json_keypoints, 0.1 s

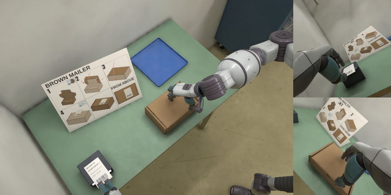R 638 -268 133, -6 2 -100, 93 -35 -7, 80, tips 21 8 153, 30 108 155, 6 109 155. L 851 191 126, 54 -40 -74, -60 43 -67, 27, tips 21 -34 153, 30 -82 155, 6 -82 155. Base. Camera 659 280 1245, 12 -43 -90, -97 -25 -1
{"right": {"points": [645.7, -270.1, 253.1, 591.3, -250.0, 136.8, 684.8, -285.1, 130.0], "thumb": [21.1, 7.9, 153.4], "index": [29.9, 108.1, 154.8], "middle": [5.7, 108.9, 154.9]}, "left": {"points": [785.8, 238.5, 215.3, 836.7, 201.0, 110.5, 865.0, 180.4, 142.4], "thumb": [21.4, -34.1, 153.4], "index": [30.1, -81.6, 154.9], "middle": [5.7, -82.2, 154.7]}, "base": [0.0, 0.0, 0.000]}

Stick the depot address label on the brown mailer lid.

{"right": {"points": [642.2, -293.9, 259.0, 586.7, -279.4, 142.2, 683.9, -304.2, 136.2], "thumb": [21.0, 8.2, 153.4], "index": [29.9, 108.1, 154.9], "middle": [5.7, 109.0, 154.8]}, "left": {"points": [779.4, 242.1, 187.2, 842.0, 197.3, 92.7, 864.7, 181.1, 125.0], "thumb": [21.3, -36.2, 152.9], "index": [30.1, -78.1, 154.4], "middle": [5.7, -79.2, 154.8]}, "base": [0.0, -0.1, 0.000]}
